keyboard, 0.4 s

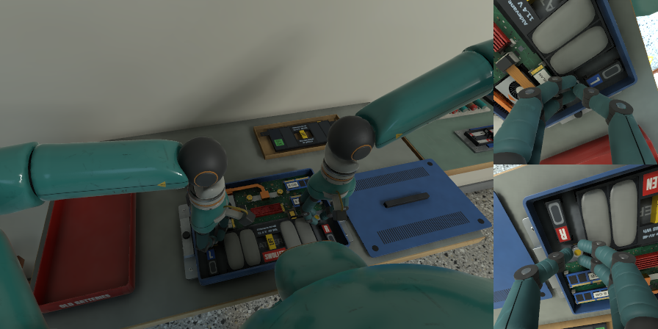R 170 550 331, -1 100 -1, -100 -1 -4, 5, tips 0 -12 145, 12 11 147, -12 10 146. L -58 545 274, 0 100 0, -38 0 -93, 0, tips 0 5 144, 12 -7 146, -12 -7 146. Base. Camera 592, 1 76 65, 100 -2 0

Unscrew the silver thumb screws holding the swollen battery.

R> x5 L> d2 r1 w1 q48
